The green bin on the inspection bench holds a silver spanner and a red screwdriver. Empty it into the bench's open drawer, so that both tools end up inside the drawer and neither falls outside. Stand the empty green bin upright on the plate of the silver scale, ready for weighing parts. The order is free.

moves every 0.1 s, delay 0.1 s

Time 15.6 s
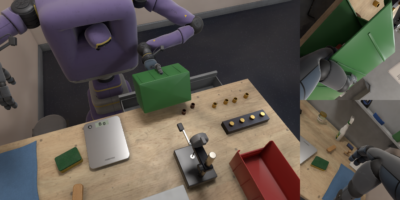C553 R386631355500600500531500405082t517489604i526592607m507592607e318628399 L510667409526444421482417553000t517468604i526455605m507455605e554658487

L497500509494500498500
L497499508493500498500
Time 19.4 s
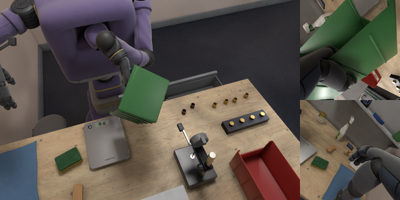C553 R385631355500600500531500405082t517489604i526592607m507592607e318628399 L493643375592539495521463590000t516468605i526455605m507455605e491667436

L483509493496490514500
L482510493496490514500e483494497
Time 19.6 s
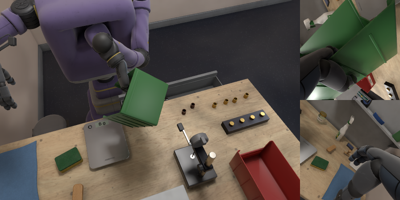C553 R385631355500600500531500405082t517489604i526592607m507592607e318629399 L489645373587550501518467593000t516469605i526456605m507455605e486666435

L480511494495490514500e486494498
L480512494495490514500e488495498
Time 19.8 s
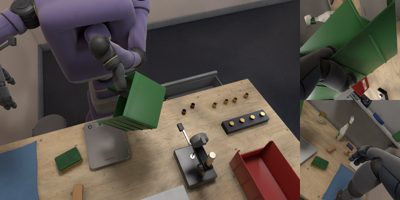C553 R385631355500600500531500405082t517489604i526592607m507592607e318628399 L483649371579561507512472595000t516469605i526456605m507456605e480664434

L481514494495490515500e490496498
L481514495495490515500e494497498
